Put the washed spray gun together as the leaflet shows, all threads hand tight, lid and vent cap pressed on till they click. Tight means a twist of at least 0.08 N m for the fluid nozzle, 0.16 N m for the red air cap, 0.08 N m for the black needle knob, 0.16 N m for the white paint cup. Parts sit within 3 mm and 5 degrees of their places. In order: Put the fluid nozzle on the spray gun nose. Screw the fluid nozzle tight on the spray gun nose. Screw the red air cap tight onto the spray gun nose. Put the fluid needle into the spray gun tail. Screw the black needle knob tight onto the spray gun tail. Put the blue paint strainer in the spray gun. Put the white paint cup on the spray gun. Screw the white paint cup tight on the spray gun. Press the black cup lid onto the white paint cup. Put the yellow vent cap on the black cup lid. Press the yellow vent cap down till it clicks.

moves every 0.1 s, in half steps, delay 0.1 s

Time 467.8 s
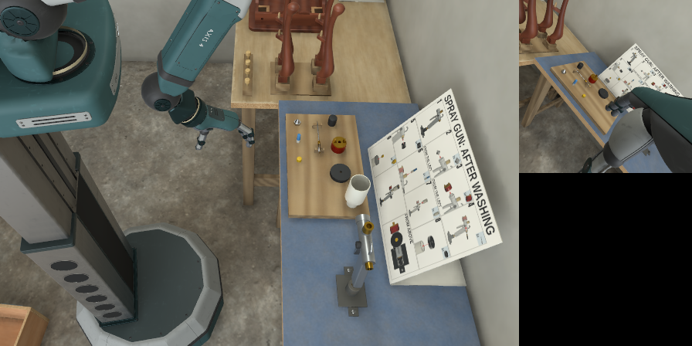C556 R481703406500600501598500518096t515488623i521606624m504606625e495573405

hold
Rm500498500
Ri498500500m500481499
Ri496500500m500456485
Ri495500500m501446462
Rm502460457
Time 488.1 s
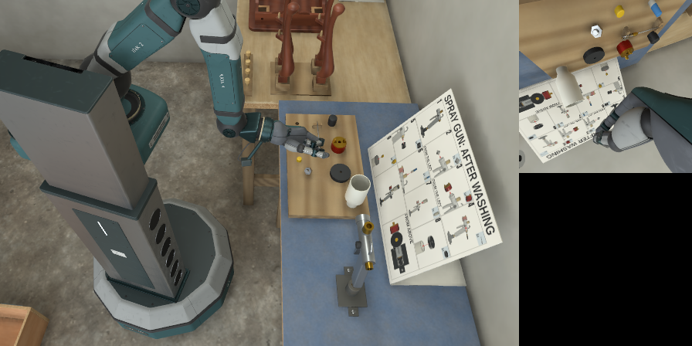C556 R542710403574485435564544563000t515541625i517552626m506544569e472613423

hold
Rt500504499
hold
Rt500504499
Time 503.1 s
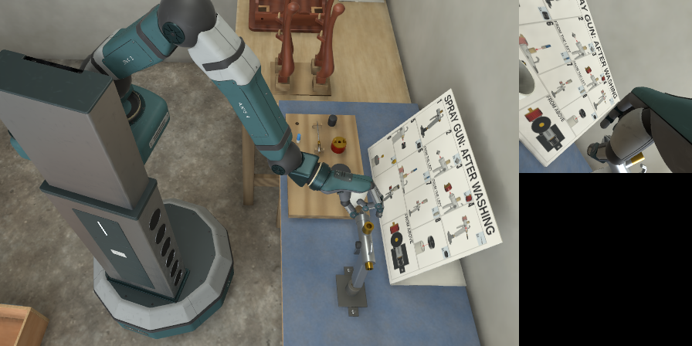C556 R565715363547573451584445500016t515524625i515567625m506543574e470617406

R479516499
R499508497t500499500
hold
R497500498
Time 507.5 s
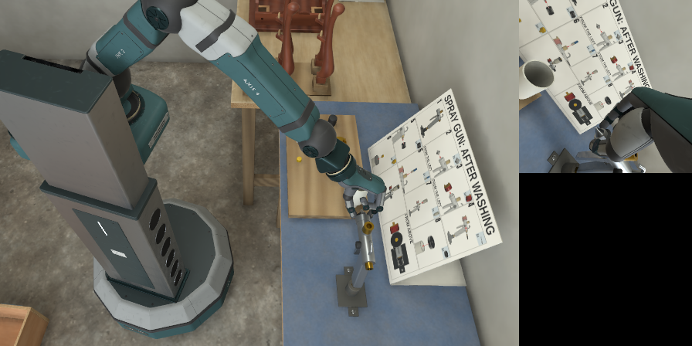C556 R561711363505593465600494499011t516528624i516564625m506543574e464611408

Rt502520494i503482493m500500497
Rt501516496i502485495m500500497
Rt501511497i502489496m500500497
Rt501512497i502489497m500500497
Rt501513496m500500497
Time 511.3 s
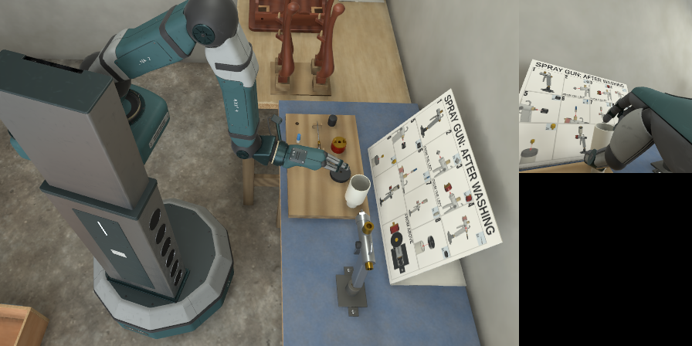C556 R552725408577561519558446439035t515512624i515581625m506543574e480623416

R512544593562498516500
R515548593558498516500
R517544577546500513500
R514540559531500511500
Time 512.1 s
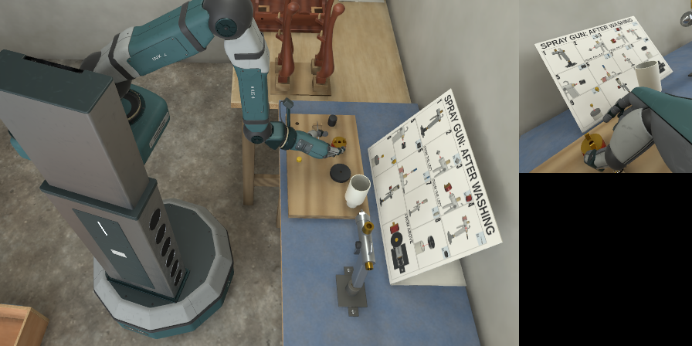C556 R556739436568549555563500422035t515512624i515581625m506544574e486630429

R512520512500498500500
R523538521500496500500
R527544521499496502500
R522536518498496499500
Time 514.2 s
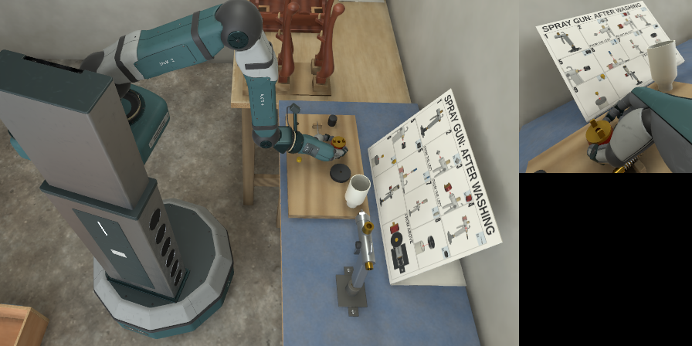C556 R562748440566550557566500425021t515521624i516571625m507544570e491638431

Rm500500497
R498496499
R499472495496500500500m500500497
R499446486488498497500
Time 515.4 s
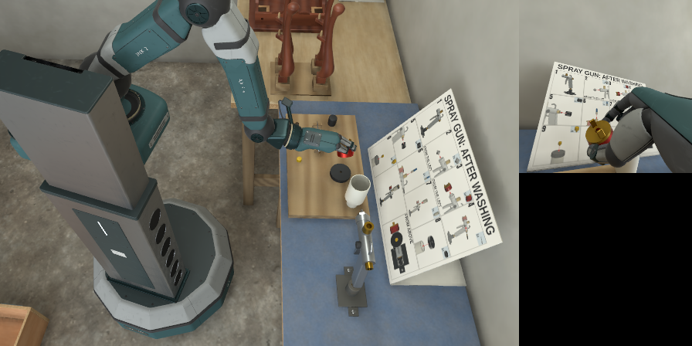C556 R559719414570569518567446449022t515521624i516570625m507545563e475616421

R502466403431506498500
R506476396430508500500
R510488390432510504500
R512496386439514505500
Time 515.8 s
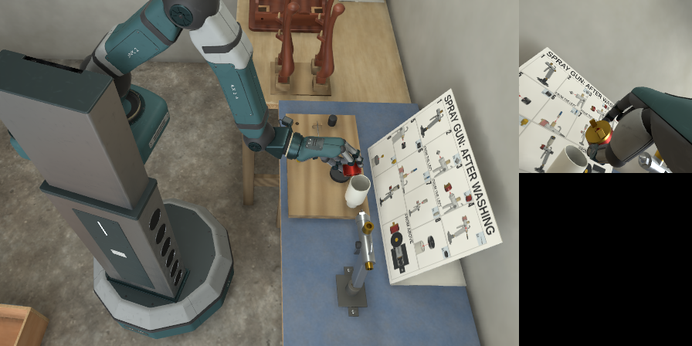C556 R559711393571568480565427480022t515521624i516570625m507545563e471614415

R509500396454514503500
R504500416470512503500
R499500451485508502500
R498498480
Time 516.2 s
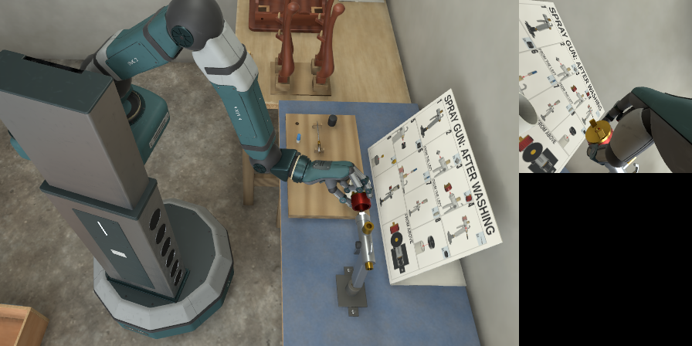C556 R560711371565559452567426500022t515521624i516570625m507545563e473619407

hold
R500500500
hold
R500502500501500498500
R500504500
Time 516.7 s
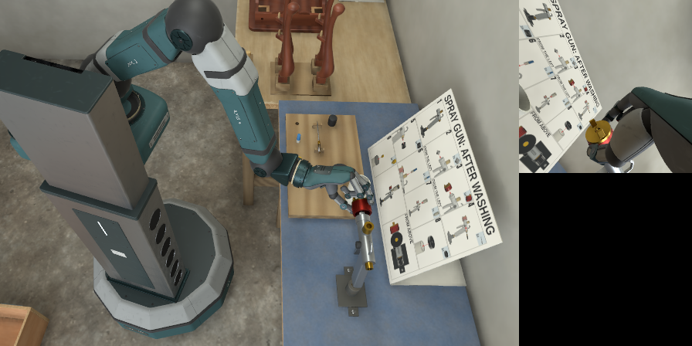C556 R560711369564558450567426501022t515521624i516570625m507545563e473619406

R498506499501500498500
R499502497
R501500491501502503500
R503498483499502509500
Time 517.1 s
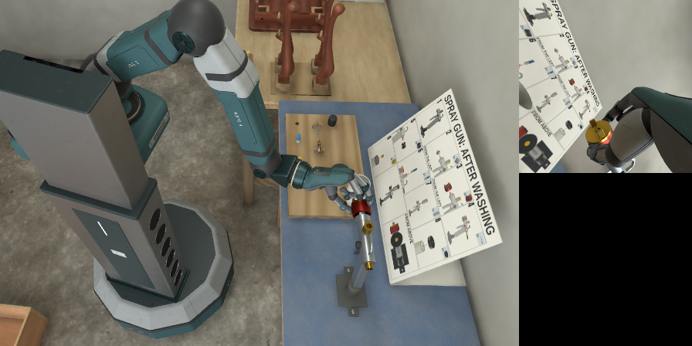C556 R560711368565558450566425500022t515521624i516570625m507545563e473620405

R502498480499502513500
R501498482500502512500
R499498490500502507500
hold
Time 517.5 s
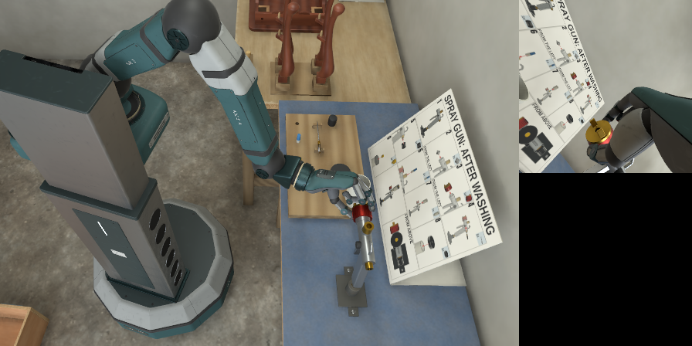C556 R560711365560562449572430499022t516521624i516570625m507545563e471618405

hold
Rt501512498i500489498
R501506494t500504499i500496499
R500530488t500499500i500501500
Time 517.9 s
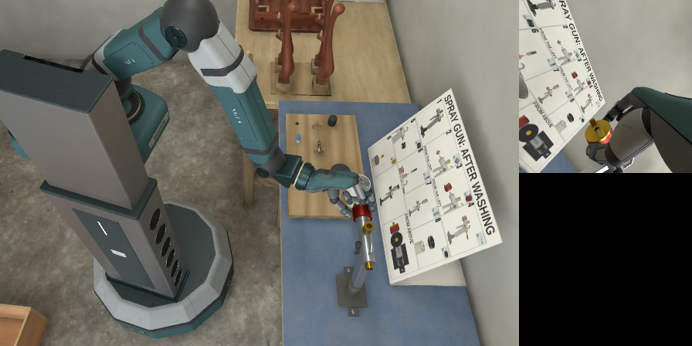C556 R560711365559563449572431499022t517521624i516571625m507545563e471618405

R495548485500502500500t500497500i501503500
R468514490501504503500t500496500
R446464496502504504500
R476438497i499489499
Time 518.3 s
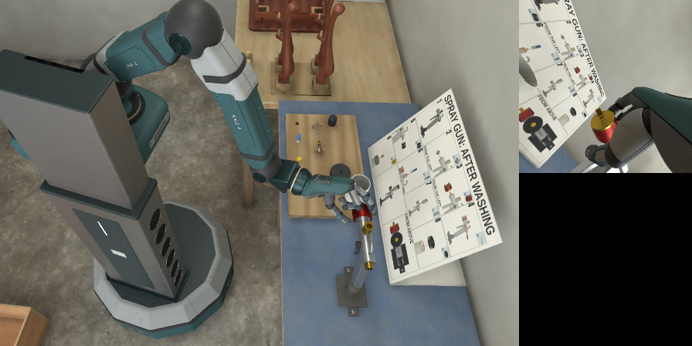C556 R557714363558563448573431498032t517518624i517585626m507545563e472620404

R521446496500498500500i499487499
R565498497500496500500i499497500m500499503
R573550499500496500500t499500500i499502500m500500506
R528568500t501504501m500500506
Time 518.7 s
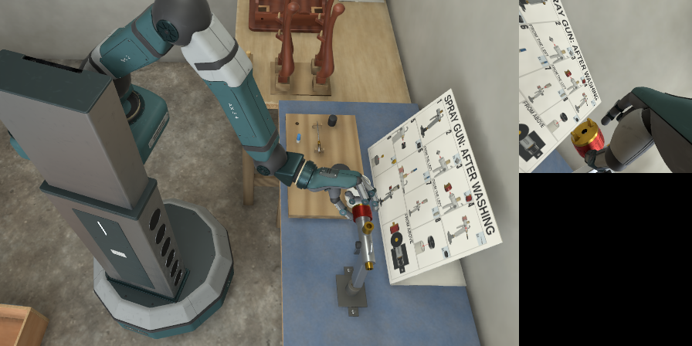C556 R562709363558564449573432498035t514509624i516573625m507544565e468615406

R474558501499502497500t501510500m500499505
R431516506502504501500t501508500i500501500m500499504
R439472501499504502500t500502500m500498502
R478440498i501490500m500499501
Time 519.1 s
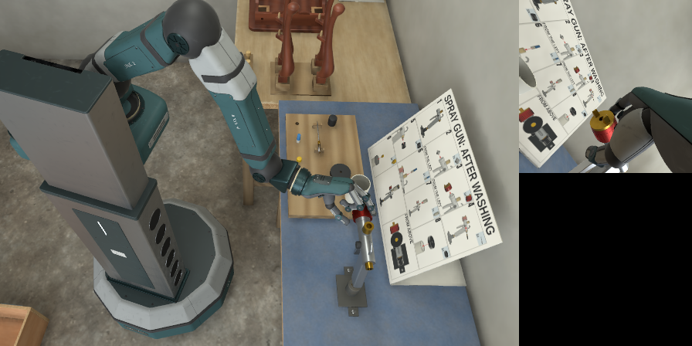C556 R557714363558563448573431497032t516518624i515586625m506544570e472620403

R517444499500498500500t499498500i500489500
R562496497500496500500i500496500m500499502
R574550497500496500500i499500500m500500502
R528570500i500502500m500500502
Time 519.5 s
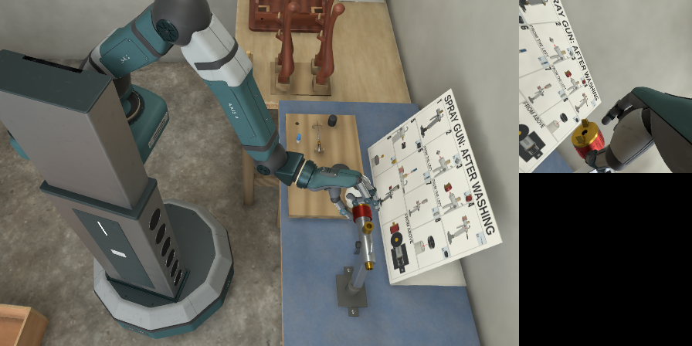C556 R562708363558564449573432498035t513509624i516575625m506543571e468615406

R474558501499502497500t502510500
R431520506501504503500t501509500m500498504
R438476503501504503500t501503500
R478440498t500500501i500490500
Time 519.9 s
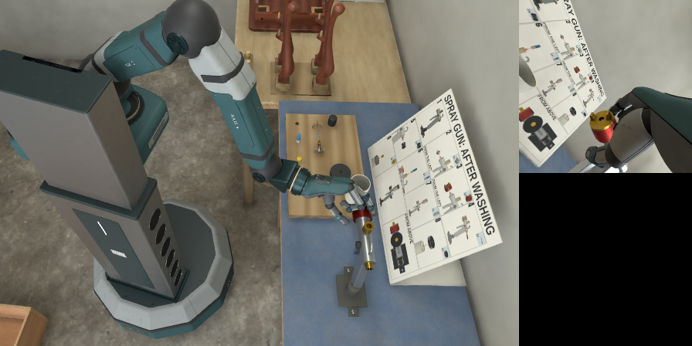C556 R557714363557563448573432498032t516518624i515587626m506544574e472619404

R517442499499498497500t500499500i500489499
R562496497500496500500i500496500
R574552497500496500500i500501500
R528570500
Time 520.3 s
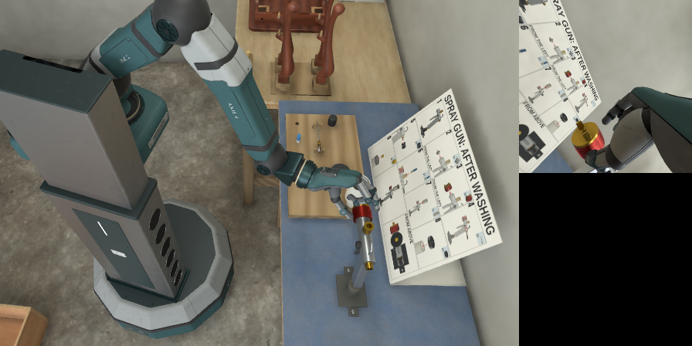C556 R562708363558564449574432498035t514509624i515575625m506543574e468615406

R474558501499502497500t502510500i500501500
R431520506501504503500t501509500
R435478503501504503500t500503500m500497502
R478442498t499500500i500490500
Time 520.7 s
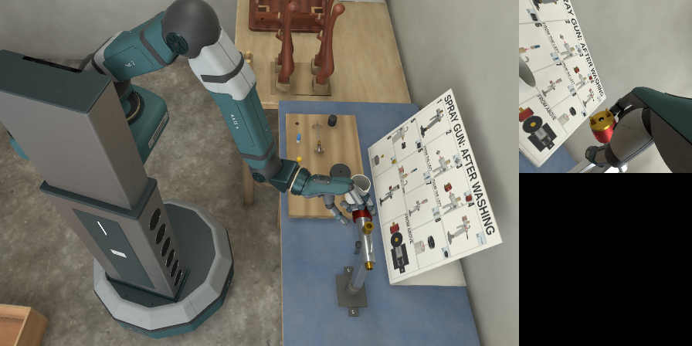C556 R557714363557563448573432497032t516518624i515587626m506544574e472619404

R519444500500498500500i500489500
R564496498500496500500i500496500
R574550497500496500500t500499500i500500499
R527570498i500501500
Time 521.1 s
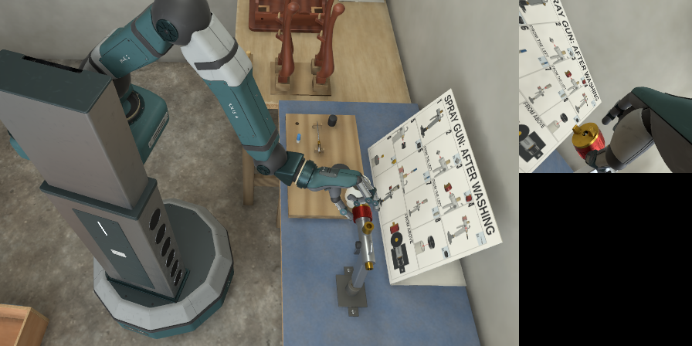C556 R562708363558564449573432498036t513509624i515575626m506544574e468615406

R474558501499502497500t502510500
R431520506501504503500t501509500
R435480503501504503500t500503500m500495501
R479442499t499500500m500498500
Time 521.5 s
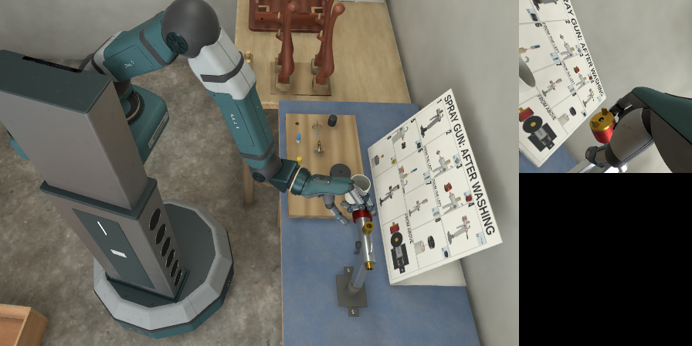C556 R557714363557563448573432497032t515518624i515586626m506544575e472619404

R519444500500498500500t500499500i501489499
R562496497500496500500i500496500m500501500
R574550497500496500500t500499500i500499500
R526570499i500501500
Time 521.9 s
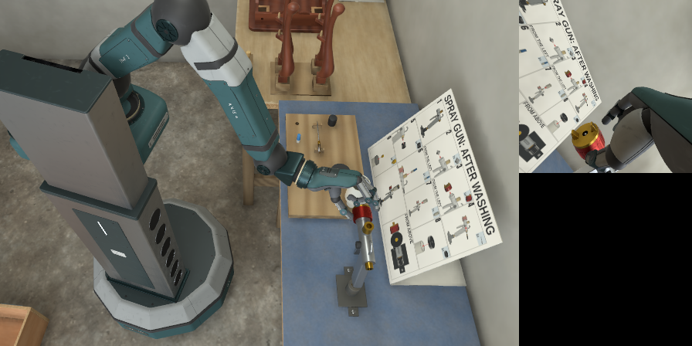C556 R562709363558564449574432498036t513509624i515575625m506543574e468615406

R471558501499502497500t502510500
R430520505502504501500t502510500i500501500
R436480502501504503500t501503500m500495500
R480442498i500490500
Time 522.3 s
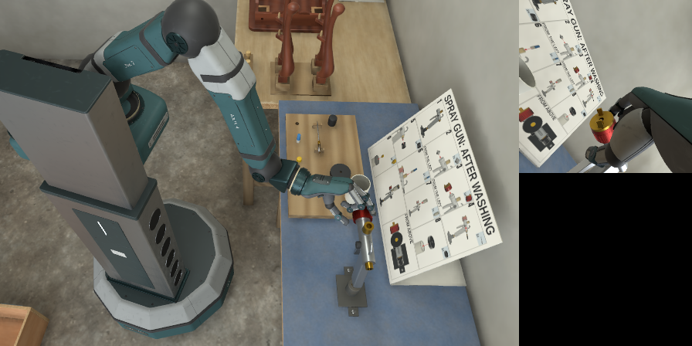C556 R557714363558563448573431497032t516518625i515587626m506545575e472619404

R513438498500498500500t499498500i500489500
R526464499i500496500
R516490500i500500499
Ri500501500m500501500
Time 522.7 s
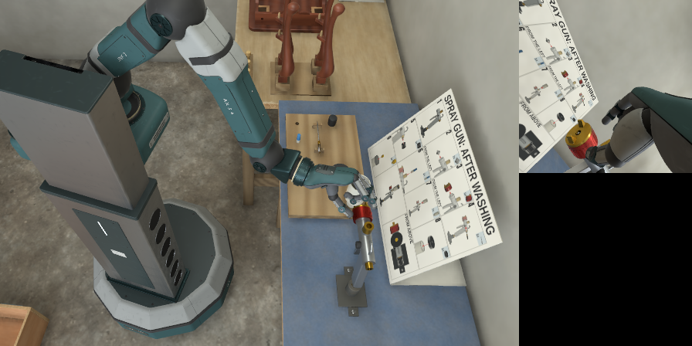C556 R558704363557564448573432497027t515517625i515575626m506543574e466612406

hold
R500500500
hold
R501500498
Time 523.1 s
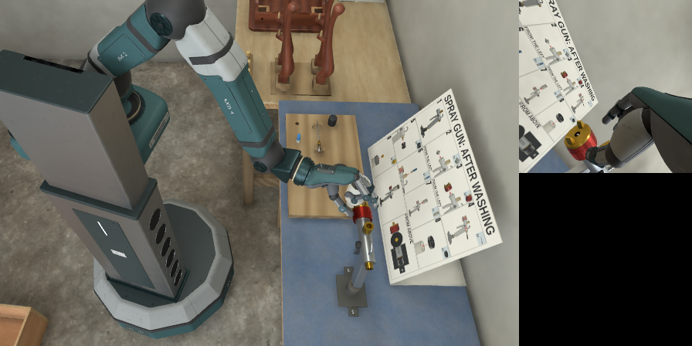C556 R558704363557563448573432498029t515517625i515577626m506544574e466612407

hold
hold
R500502500
hold
hold
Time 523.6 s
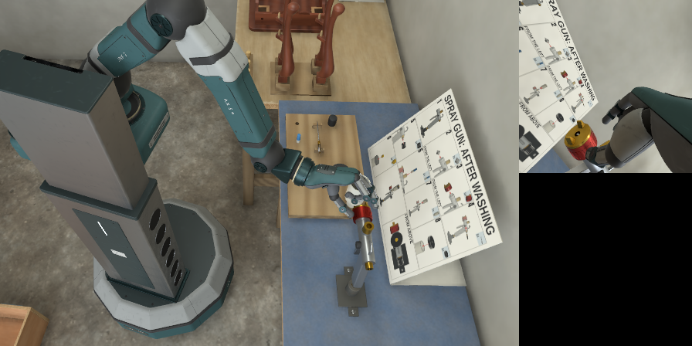C556 R559704363557563448573432498029t515517625i515577626m506544574e466612406

R535532500500498500500
R558562500500496500500
R528576500t503504500
R477562500499502497500t504510500
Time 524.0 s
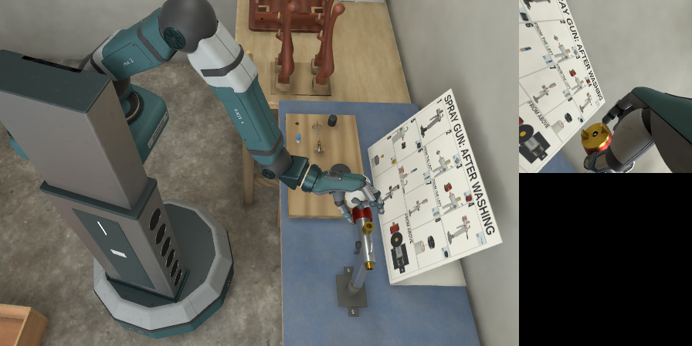C556 R565712362558563449573432499036t513509624i515577626m506544573e471618405

R432520504502504501500t503510500m500498503
R436480502501504503500t501503500m500496503
R480442498t499500500i500490499m500498501
R519444500498498499500t499498500i500488499
